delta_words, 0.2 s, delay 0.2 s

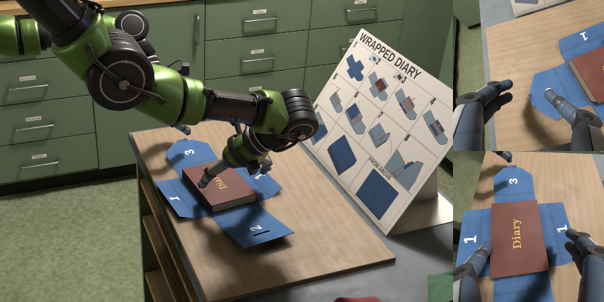R 34 732 1102, -18 82 54, 91 -8 41, 117, tips 0 -68 146, 12 67 147, -12 67 147. L -74 712 1292, 53 83 16, 3 17 -98, 50, tips 0 34 145, 12 -33 146, -12 -33 146. Base. Camera 799, 1 52 85, 100 -3 0

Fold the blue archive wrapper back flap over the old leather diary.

R up 12 tipaway 1 cw 3 tipright 4 close 17t500510500i500490500m500490500 L right 0t500500499i500500500m500500500 B500500500
